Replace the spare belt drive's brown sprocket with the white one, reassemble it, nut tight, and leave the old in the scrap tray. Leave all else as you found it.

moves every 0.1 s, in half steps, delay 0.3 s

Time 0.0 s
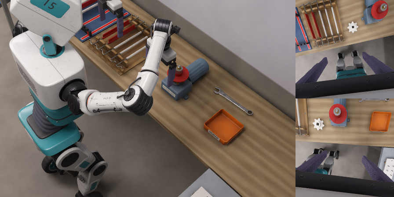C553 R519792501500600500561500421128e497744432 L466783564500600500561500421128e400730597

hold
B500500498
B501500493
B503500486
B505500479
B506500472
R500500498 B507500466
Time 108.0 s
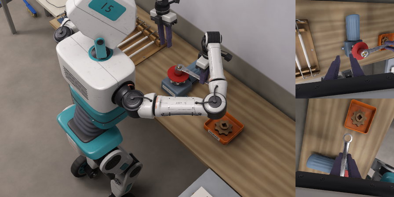C553 R574827523501600500438500422019e570776450 L531815569514596476568473432034e453761614

R497498495500506500500
R487498485500518500500
R475498474502532500500e494494474
R463498465501544502500e492496465
R454498460500552502500e491496461
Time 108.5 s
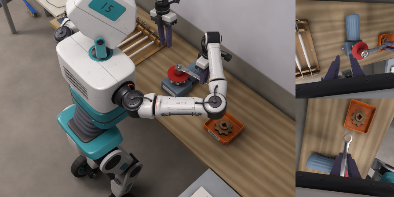C553 R573827523501600499437500423019e570776450 L531815569514596476568473432034e453761614

R447498463500554502500
R446498469500554502500
R442498474500554502500
R439498480499554504500
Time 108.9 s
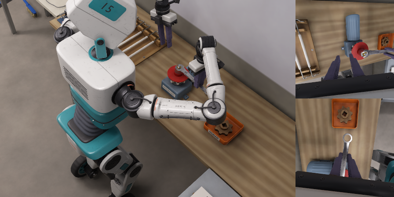C553 R566827516501600500417501445019e569775442 L531815569514596476568473432034e453761614

R436498485499554504500
R434500491499556504500
R433500499499556504500
R431500504499556504500
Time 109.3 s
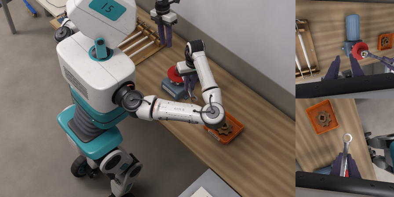C553 R554827511501600500402501481019e567774438 L531815569514596476568473432034e453761614

R431500513499556504500e502470535
R432500519499556504500
R434500526501556504500
R440500527501552504500
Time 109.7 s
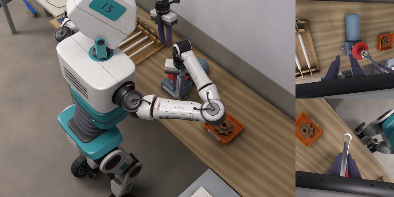C553 R541827510501600500402501520019e567772441 L531815569514596476568473432034e453761614

R453498526501542504500
R464498522501528504500
R476498515503516505500
hold
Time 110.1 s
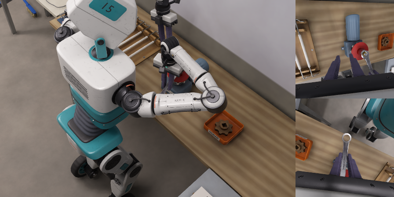C553 R530827514502600499417502555020e568765451 L531815569514596476568473432034e453761614

hold
R496498501503496507500
R504498493503486507500
R501500480501490502500
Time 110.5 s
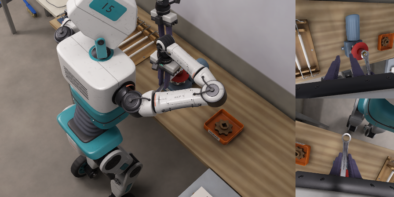C553 R527827516502600499423503564020e567763455 L531815569514596476568473432034e453761614

R496500466
R496498456500496500500
R507498450498492500500
R547502464498480500500
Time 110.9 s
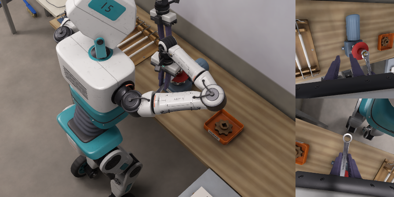C553 R526827514500600500419500558019e568765451 L531815569514596476568473432034e453761614

R587502481500468500500e488532438
R607504492500464500500e488530446
R610502497500464498500e494532466
R609502501500464498500e497524479
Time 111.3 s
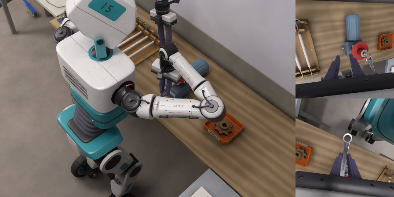C553 R530827504500600500414500551019e566769439 L531815569514596476568473432034e453761614

R610504503501464496500
R610504505501464496500
R609502509500464498500
R610502513500464498500
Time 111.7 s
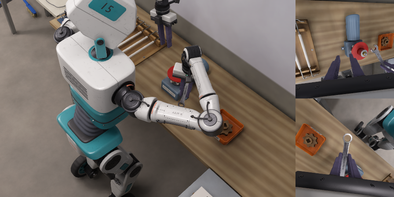C553 R553828503498600500404499526019e565776430 L531815569514596476568473432034e453761614

R609502517500464498500
R607504519501464496500
R608504523501464496500e514492546
R607508527500462498500e514492555
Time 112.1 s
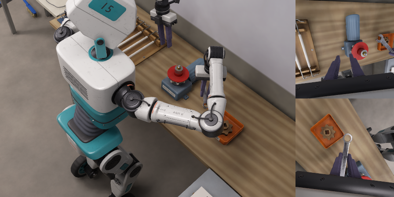C553 R577829504499600499400499500019e566778432 L531815569514596476568473432034e453761614

R604514528502460499500e515496561
R601528532503460497500
R595540534501460496500
R576562534501460496500
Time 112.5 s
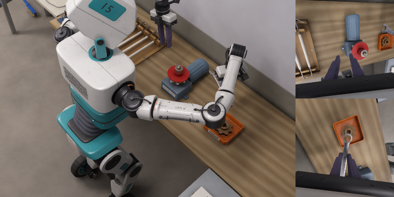C553 R600830508499600499404498472019e569777442 L531815569514596476568473432034e453761614

R556580534501462496500 L500500500
R539594528500468498500
R525598524500476498500
R514592518500486498500
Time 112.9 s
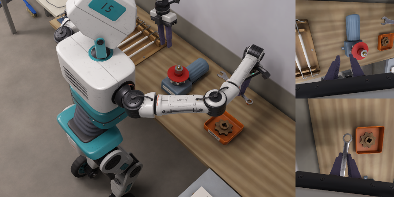C553 R619839515499600500416499445019e572780458 L531815569514596476568473432034e453761614

R506578508500494498500
R501556502
R498536501502498499523
R498516501
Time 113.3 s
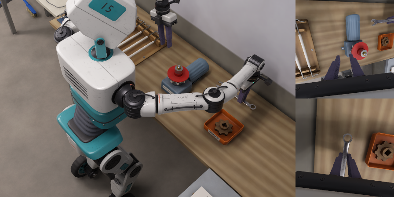C553 R625860519500600499428499431019e572789467 L531815569514596476568473432034e453761614

R500502500500500500500
hold
R500500500
hold
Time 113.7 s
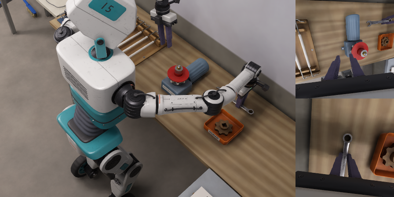C553 R625869520501600500429500430019e572793467 L531815569514596476568473432034e453761614

hold
hold
R500480500 L482490506503500503508
R500456500500500500506 L462480512509500506525e478472499
R500426500 L438466518517500508500
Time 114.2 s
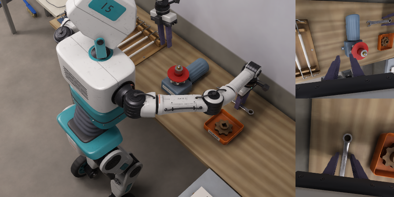C553 R625869519500600500429500430042e572793467 L531815569514596476568473432034e453761614

R500408500500500500521 L420458525522502511540
R500396500 L416454528522502513500
R498396501500500500512 L420458525519500515506
R498400501 L440468519516500512500
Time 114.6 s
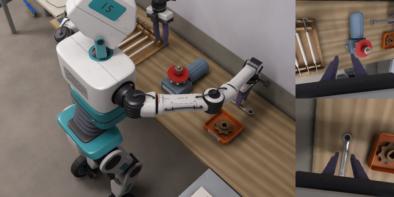C553 R625860520501600500429500430048e572789467 L523811572510598483569480431055e448755614

R500408500500500502505 L460478511510500509500
R500432500 L482490506505500503500
R500456500 L495498503
R500480500
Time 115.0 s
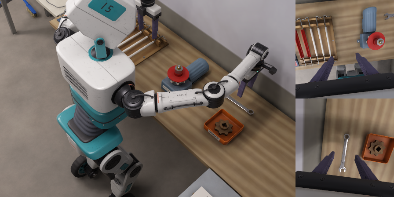C553 R625837520501600500429501430075e571779467 L507802577502600497570497428080e441749614

hold
hold
hold
hold
